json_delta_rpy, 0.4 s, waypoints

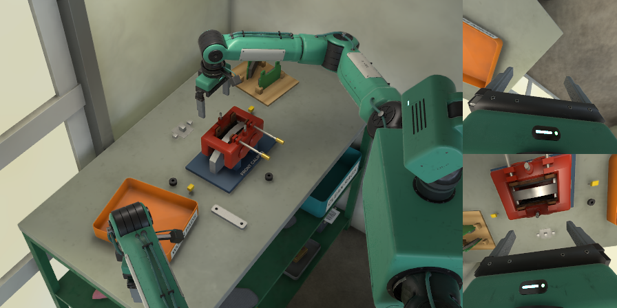R 534 -551 197, 0 -1 -100, 53 85 -1, 110. L 653 45 202, 0 0 -100, 0 100 0, 110. Base. Camera 402 741 1415, 4 -67 -74, -100 -6 0

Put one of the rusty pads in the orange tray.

{"right": {"position": {"x": -73.0, "y": 43.2, "z": -2.4}, "rotation": {"roll": 0.4, "pitch": 0.3, "yaw": 0.0}}, "left": {"position": {"x": 0.2, "y": 0.1, "z": -0.1}, "rotation": {"roll": 0.1, "pitch": -0.1, "yaw": 0.0}}}
